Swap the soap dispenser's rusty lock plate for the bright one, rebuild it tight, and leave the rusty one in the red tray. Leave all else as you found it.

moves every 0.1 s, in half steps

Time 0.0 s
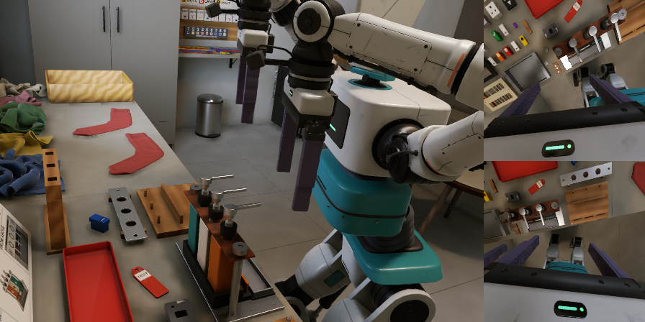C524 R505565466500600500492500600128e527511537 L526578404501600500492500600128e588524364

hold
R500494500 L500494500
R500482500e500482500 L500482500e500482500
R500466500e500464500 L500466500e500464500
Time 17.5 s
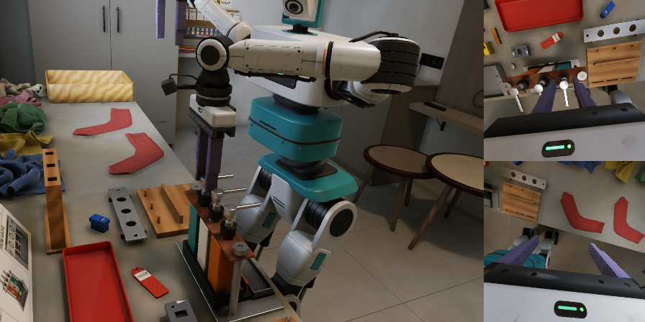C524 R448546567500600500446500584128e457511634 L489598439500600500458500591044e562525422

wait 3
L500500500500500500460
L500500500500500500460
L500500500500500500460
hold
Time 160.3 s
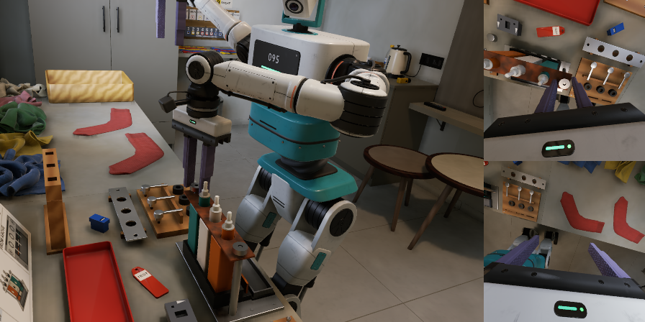C524 R448546567500600500446500584128e457510634 L483608451500600500424500565029e552545421

hold
hold
L500500500500492500500
L500500500500452500500
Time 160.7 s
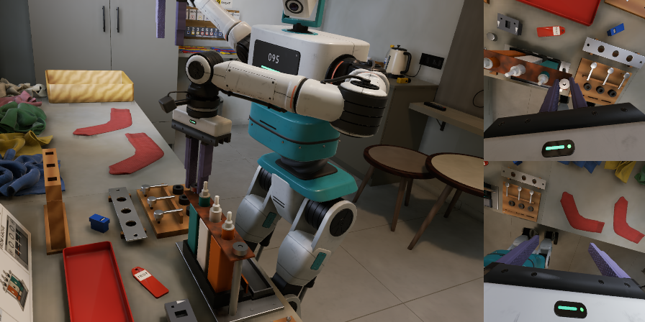C524 R448546567500600500446500584128e457510634 L483608451500600500423500563025e552545421

L500500500500410500500
L500500500500392500500
L500500500500388500500e498490502
L500500500502388500500
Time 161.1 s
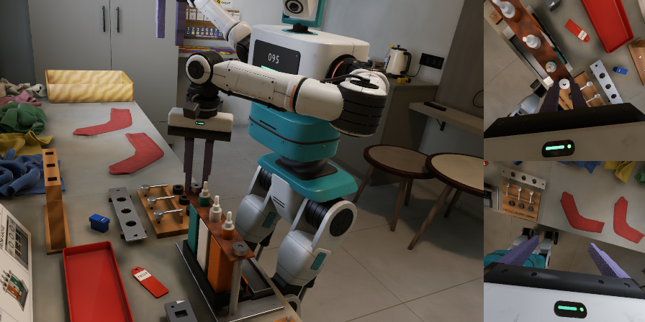C524 R448546567500600500446500584128e457511634 L483608451500600500400500492025e552544421

L500500500502388500500
L500500500502388500500
L500500500502388500500
L500500500502388500500
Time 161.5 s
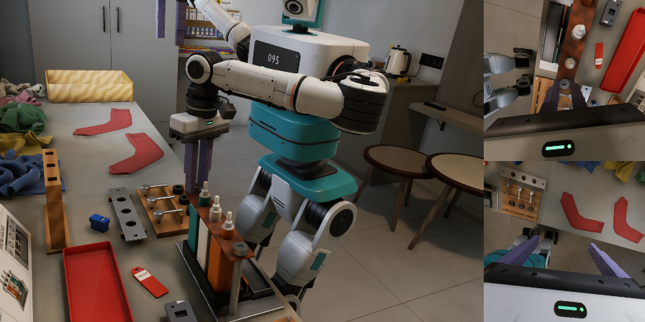C524 R448546567500600500446500584128e457511634 L483608451500600500441500419025e552544421

L500500500500390500500
L500500500502390500500e502488500
L500500500502388500500
L500500500500388500500
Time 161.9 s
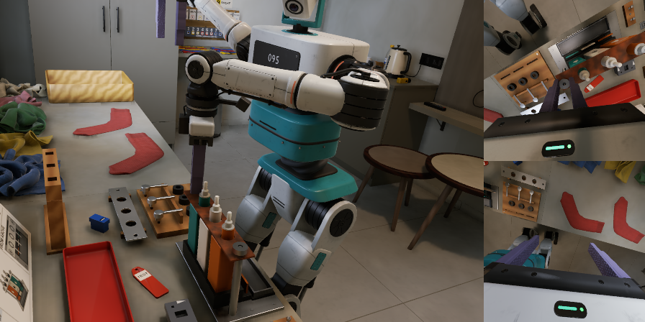C524 R448546567500600500446500584128e457511634 L483608451500600500511500401025e552542421

L500500500500388500500
L500500500502388500500
L500500500502388500500
L500500500500388500500
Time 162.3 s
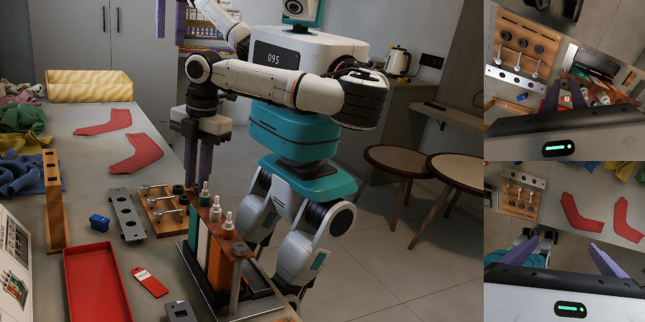C524 R448546567500600500446500584128e457511634 L483608451501600500588499453025e552542421

L500500500500388500500
L500498500502388502500e502492500
L500496500500388502500
L500494500500390502500
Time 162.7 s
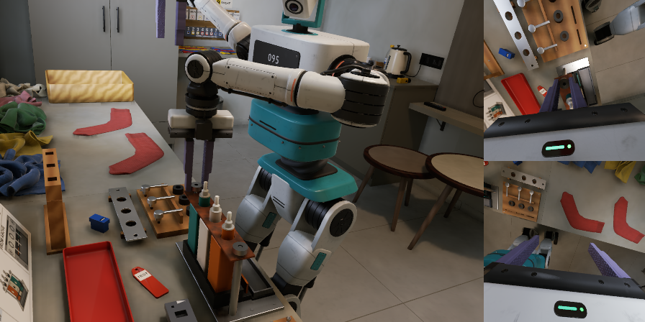C524 R448546567500600500446500584128e457511634 L483607451500600500593500536025e552541421

L500494500502398500500
L500496500502436500500
L500498500500478500500
L500500500
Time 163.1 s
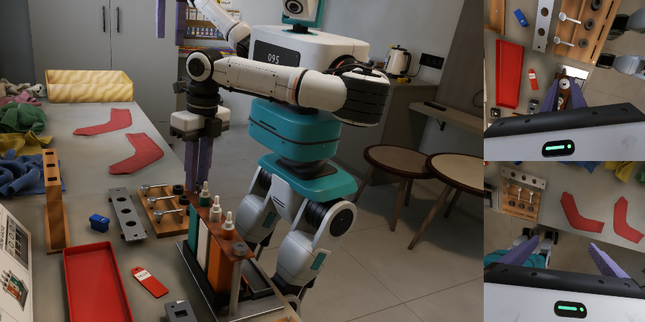C524 R448546567500600500446500584128e457511634 L483606451500600500565500576025e553540421

hold
L500498500500502500500
L500482502500516500500
L499468506500536500500e497480504
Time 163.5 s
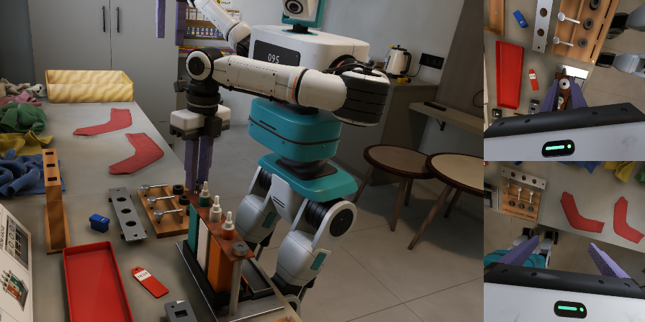C524 R448546567500600500446500584128e457511634 L483605451500600500569500572025e552540421

L498472518500566500500
L497486534498594498500
L496498544498606500500
L494506546500608500500
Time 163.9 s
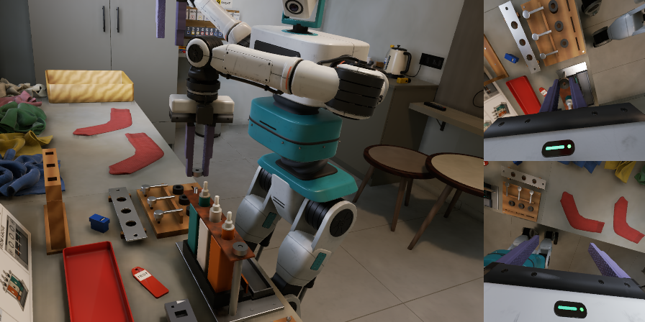C524 R448546567500600500446500584128e457511634 L483601458500600500599500516025e549538423

L494510546500608500500
L494514546500606500500
L496520546500606500500
L496522544502608500500e476508511
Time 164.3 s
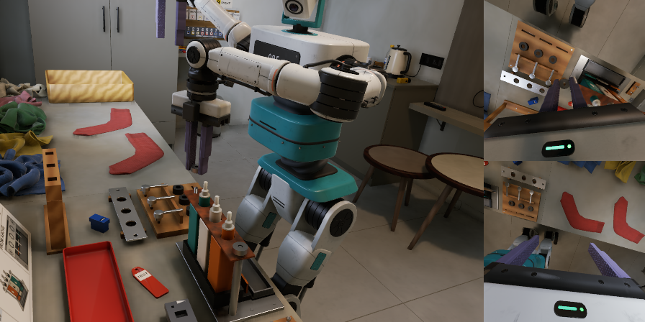C524 R448546567500600500446500584128e457511634 L482604467500600499585499447025e543541425

L494524542502608500500
L496526542500608500500
L496530542500608502500
L494530542500608502500
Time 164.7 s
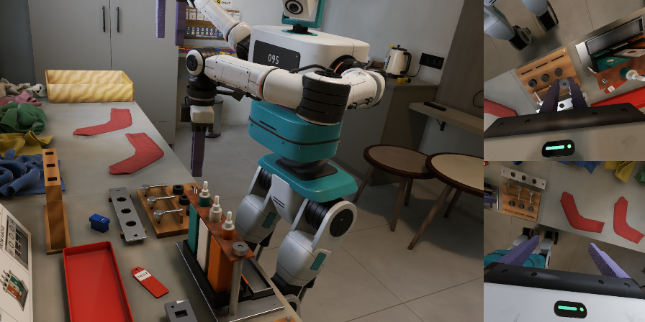C524 R448546567500600500446500584128e457511634 L481610476500600500517500402025e537544428

L494528542500608500500
L496528542500608500500
L497528540500606500500
L495528540500606500500
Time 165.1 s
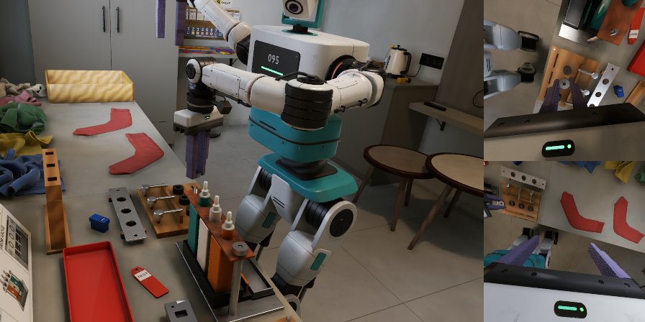C524 R448546567500600500446500584128e457511634 L480617487500600500431500427025e531548432

L494528542500608500500e473508521
L496530542500608500500
L496528542500608502500
L494528542500608500500
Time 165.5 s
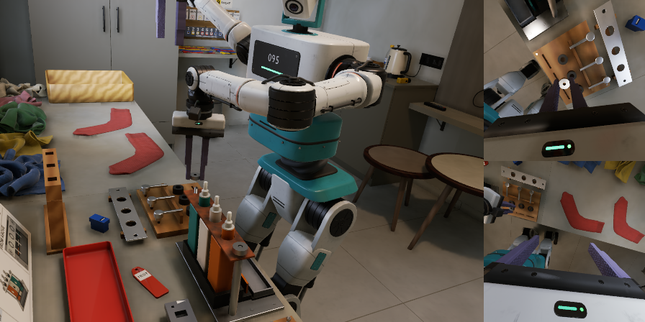C524 R448546567500600500446500584128e457511634 L479623496500600500400500502025e525551437

L495532540500608500500
L497536540500604500500
L498552532500586502500
L499566524500564500500
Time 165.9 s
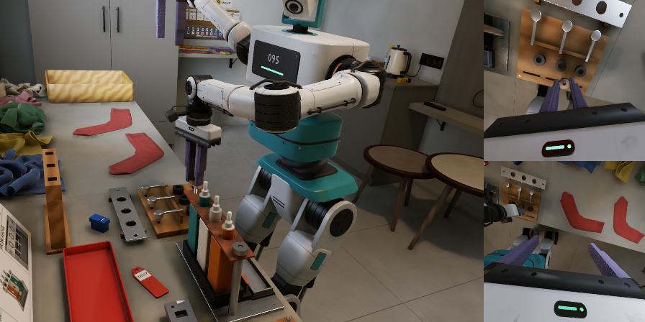C524 R448546567500600500446500584128e457511634 L478633504500600500429500570025e520555443

L498556514502534500500
L497538504
L500520500
L500506500500500500500
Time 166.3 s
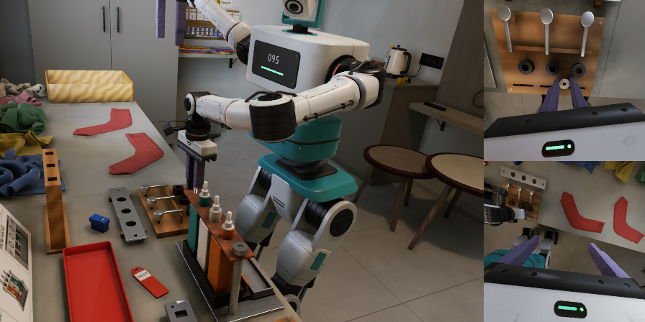C524 R448546567500600500446500584128e457511634 L478642506500600501440500580025e519560444

hold
hold
L500500500500500500515
hold
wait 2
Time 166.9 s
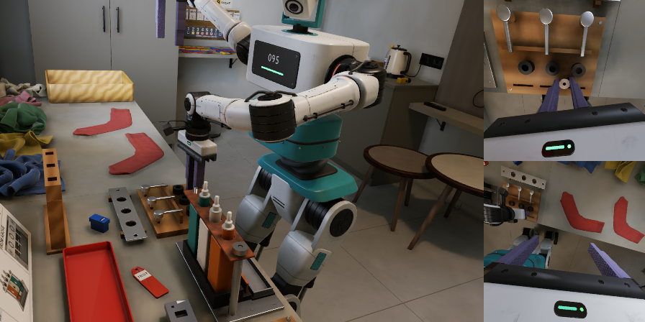C524 R448546567500600500446500584128e457511634 L478642506500600500441500580037e519560444

hold
hold
L500488498
L500466498
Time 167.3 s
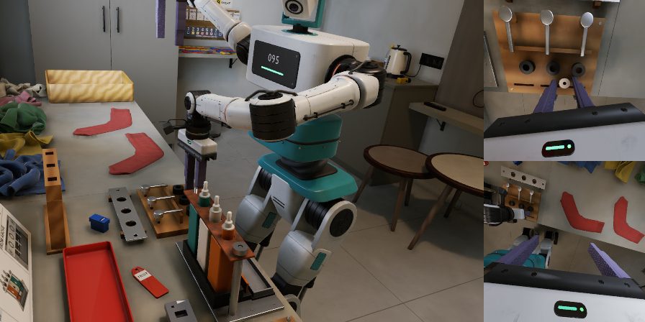C524 R448546567500600500446500584128e457511634 L478640506500600500440500580040e519559444

L504440486
L511418465498502500500
L516406442498504500500
L522406426500504500500
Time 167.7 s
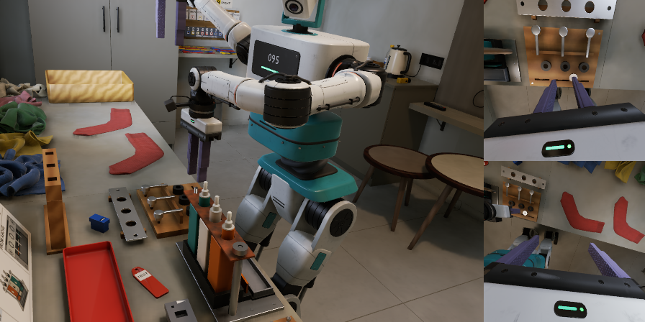C524 R448546567500600500446500584128e457511634 L481621497500600500442500581040e524550438

L523406418500504498500
L524406414500504498500
L526408415500504498500
L526410413498504500500
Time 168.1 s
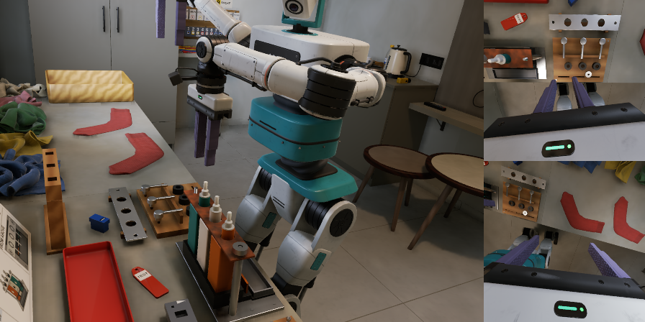C524 R448546567500600500446500584128e457511634 L486600478500600501445499583040e539540427

L527420407498504500500e568464473
L528440395498504498500e574476474
L532464383498504498500
L534484380500504498500
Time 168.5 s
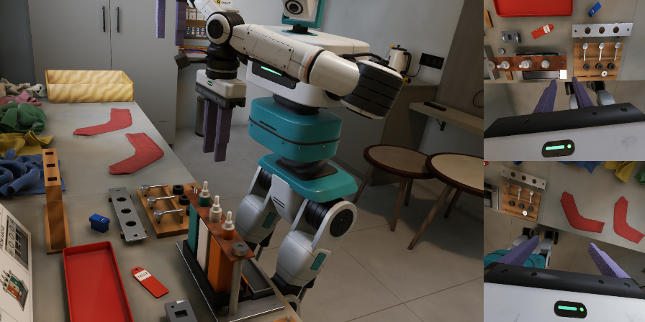C524 R448546567500600500446500584128e457511634 L492588453500600501447499585040e556536421

L535496378498504500500
L535502376498506500500
L535502376
L535500376498504500500e545504496
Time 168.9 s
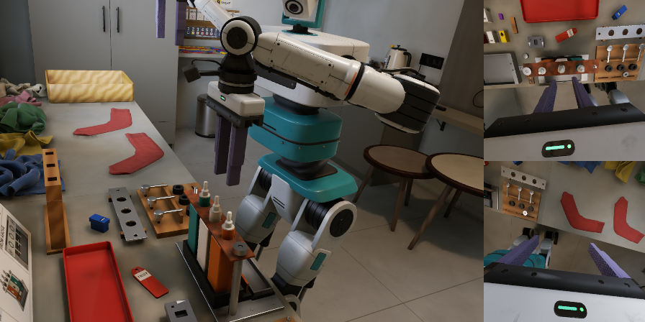C524 R448546567500600500446500584128e457511634 L500588426500600501450499587040e571540417

L533500375498504500500e534498499
L533502375496504499500
L530520397496504499500
L519550432498506500500
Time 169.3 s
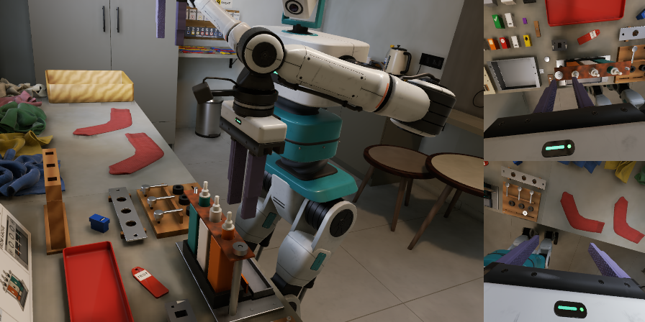C524 R448546567500600500446500584128e457511634 L506590403500600501453499588040e578541417

L507570465498506500500
L502574488498504500500
L500564498
L498546500498502500500
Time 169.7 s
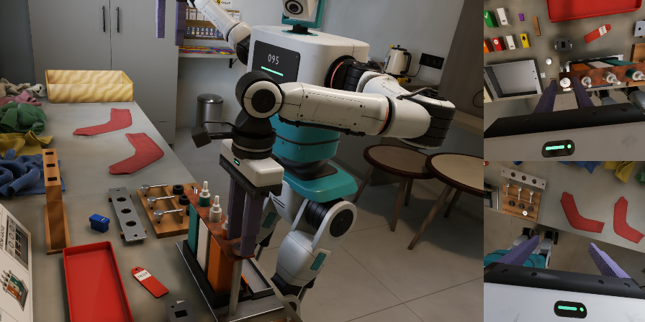C524 R448546567500600500446500584128e457511634 L508606399500600500456500590040e580546417

L498528502
hold
hold
hold
L502500500
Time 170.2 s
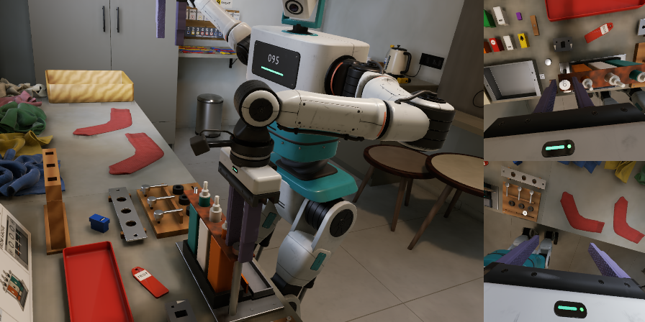C524 R448546567500600500446500584128e457511634 L507609399501600500456500590040e580547417

L504500503
hold
hold
hold
L500500500500500500460
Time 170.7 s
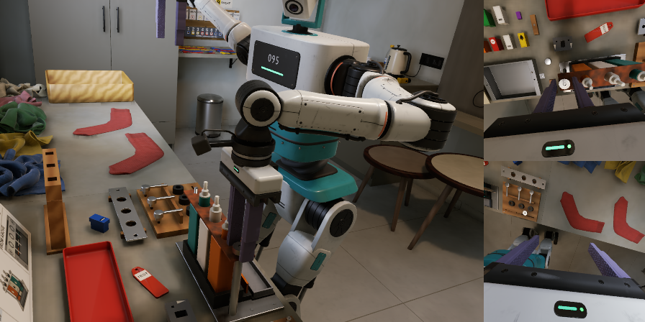C524 R448546567500600500446500584128e457511634 L508609399500600500456500590040e581547417

hold
hold
hold
hold
hold
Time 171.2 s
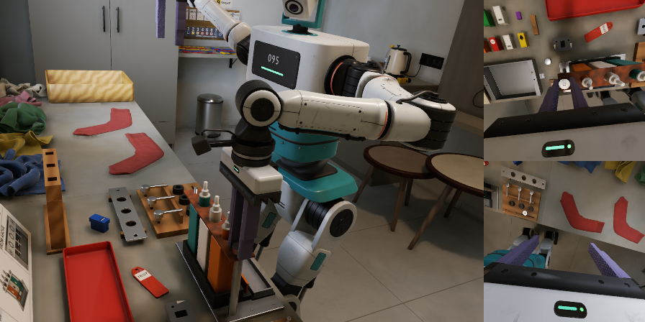C524 R448546567500600500446500584128e457511634 L508609399500600500456500590027e581547417

L500500500500474500500
L500500500500426500500
L502500500500394500500
L502500500500386502500e504494501
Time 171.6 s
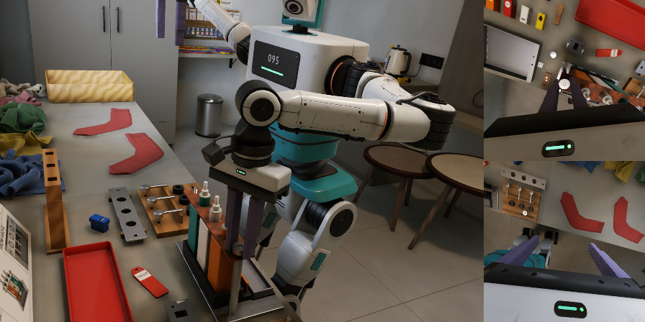C524 R448546567500600500446500584128e457511634 L508609399501600500414501551027e581547417

L502500500500384502500
L500500500502384502500
L502500500502384502500
L502500500500384502500
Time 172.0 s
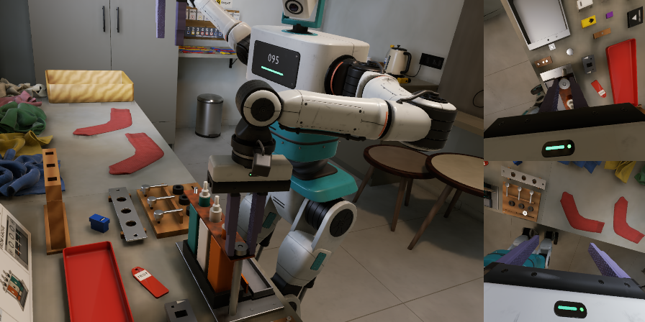C524 R448546567500600500446500584128e457511634 L508609399500600500406500465027e581547417

L500500500500384502500
L500500500500384502500e500496500
L500500500500384502500
L500500500500384502500
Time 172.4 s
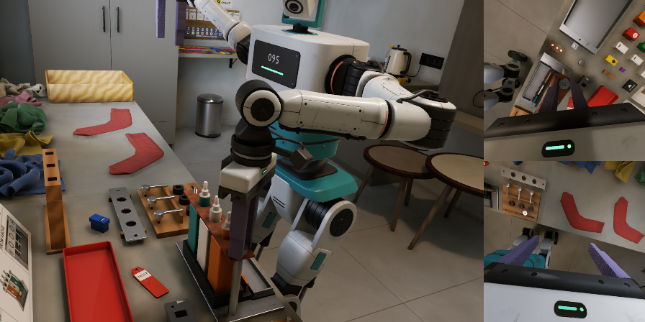C524 R448546567500600500446500584128e457511634 L508609399501600500469500405027e581546417

L500500500500386502500
L500500500500386502500e502496500
L500500500500384500500
L500500500500384500500
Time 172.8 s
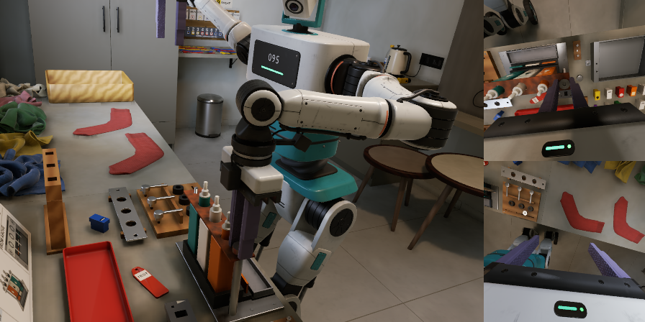C524 R448546567500600500446500584128e457511634 L508609399500600500553500415027e581546417

L500500500500384500500
L500500500500384500500
L500500500500384502500e500496500
L500500500500384502500
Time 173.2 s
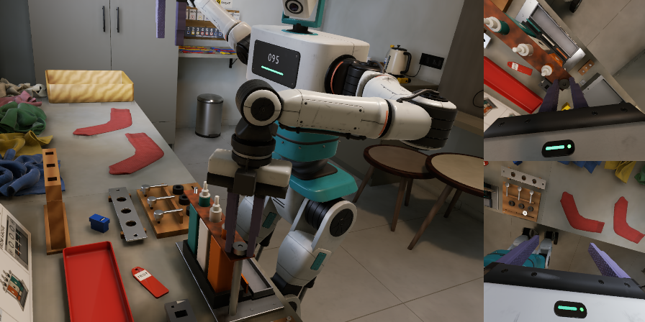C524 R448546567500600500446500584128e457511634 L508609400500600500599500488027e581546417

L500500500500384500500
L500500500500384500500
L500500498500384502500
L500500498500384502500e500496500
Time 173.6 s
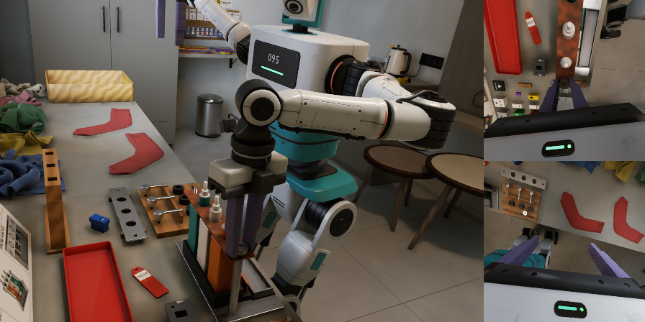C524 R448546567500600500446500584128e457511634 L508609399501600500572500570027e581547417

L500500498500384502500
L500500498500384502500
L500500498500412500500
L500500500500458500500
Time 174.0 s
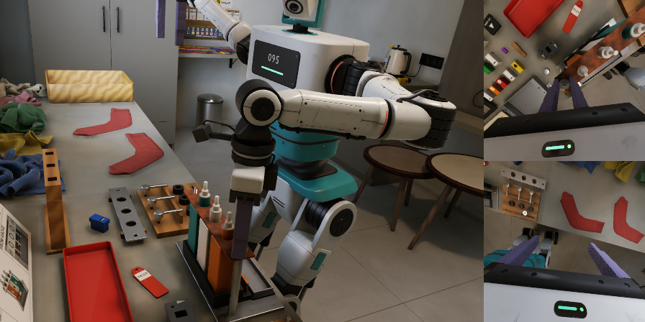C524 R448546567500600500446500584128e457511634 L508609399500600500508500600027e581546417

hold
hold
L500500500500500500510
hold
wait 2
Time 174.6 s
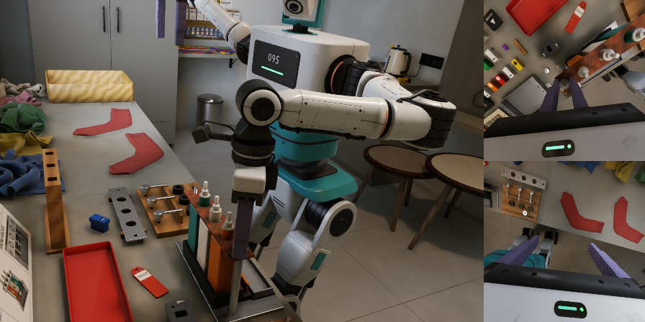C524 R448546567500600500446500584128e457511634 L508609399500600500506500600027e581546417

hold
hold
L500500500500508500500
L500500500500548500500
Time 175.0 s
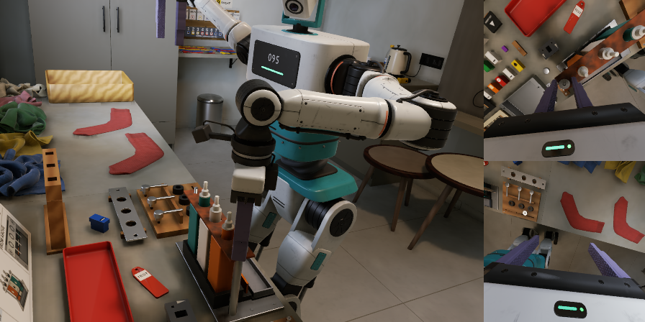C524 R448546567500600500446500584128e457511634 L508609399500600500513500599037e581546417

L500500500500590500500e500496500
L500500500500606500500
L500500500500610500500
L500500498498610500500
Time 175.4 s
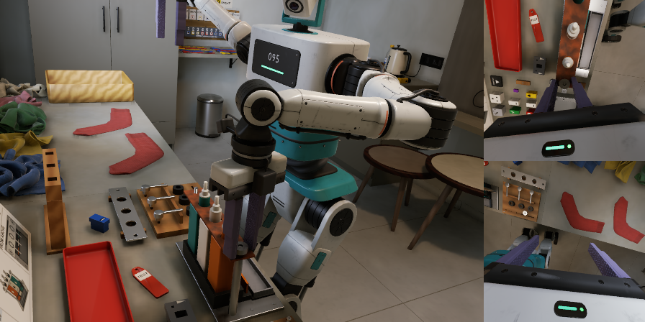C524 R448546567500600500446500584128e457510634 L508609399500600500574499567037e581546417

L500500500498610500500
L502500500500610500500
Re502500500 L500500500500610500500e502494500
L500500500500610500500
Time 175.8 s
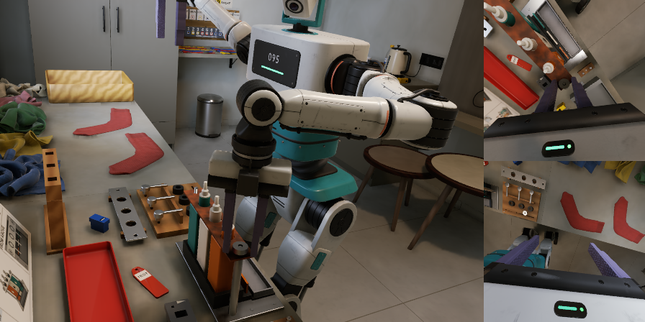C524 R448546567500600500446500584128e457510634 L508609399500600500598500478037e581546417

L500500500500610500500
L500500500500610500500
L500500500500610500500
L500500500498610500500
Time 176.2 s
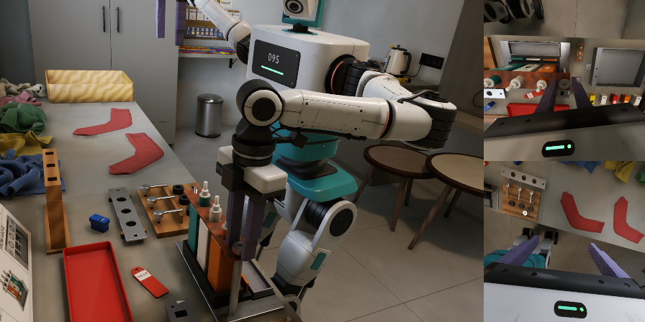C524 R448546567500600500446500584128e457510634 L508608399500600500558500418037e581546417

L500500500498610500500
Re502500500 L500500500500610500500e500496500
L500500500500610500500
L500500500500610500500
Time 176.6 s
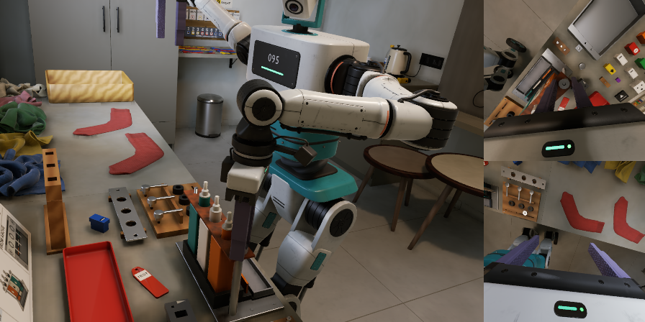C524 R448546567500600500446500584128e457510634 L508608399500600500467500406037e581546417

L500500500500610498500
L500500500500610498500
L500500500500610500500
L500500500500610500500e500496500
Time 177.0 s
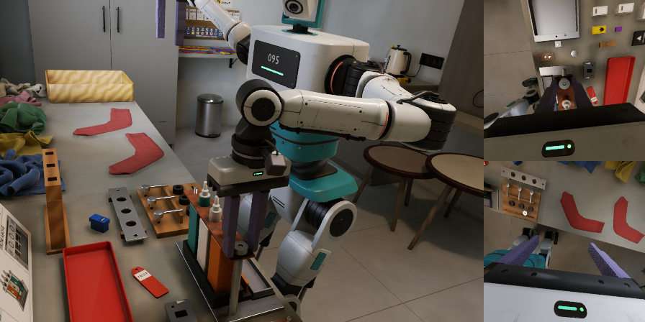C524 R448546567500600500446500584128e457510634 L508608399500600500407500462037e581547417

L500500500498610500500
L500500500500610500500
L500502500500610500500
L498500500500610500500
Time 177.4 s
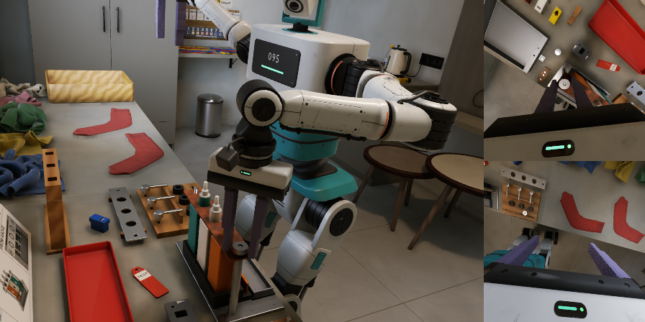C524 R448546567500600500446500584128e457510634 L508609399500600500410500544037e581547417

L500500500500602500500
L500500500500562500500
L500500500498522500500
hold
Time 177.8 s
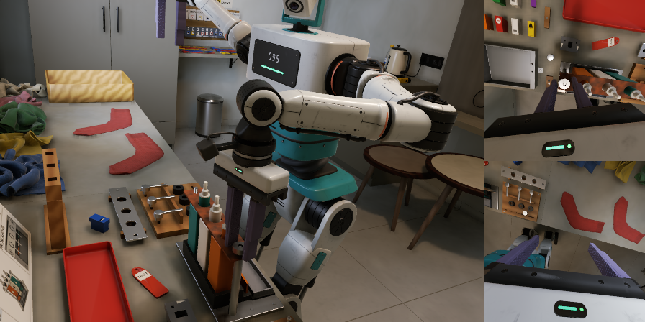C524 R448546567500600500446500584128e457510634 L508609399500600500434500575037e581547417

hold
L500500500500498500463
hold
hold
